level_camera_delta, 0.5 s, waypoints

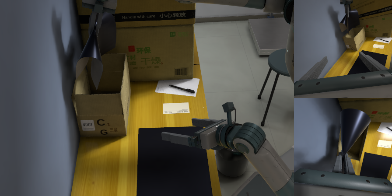R -265 907 1504, -29 96 4, 96 29 -2, 8. L 56 955 974, -68 41 61, 72 23 65, 128. Camera 1389, -3 64 76, 100 5 0

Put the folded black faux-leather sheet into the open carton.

R494508532502502500497 L500500499500500500500
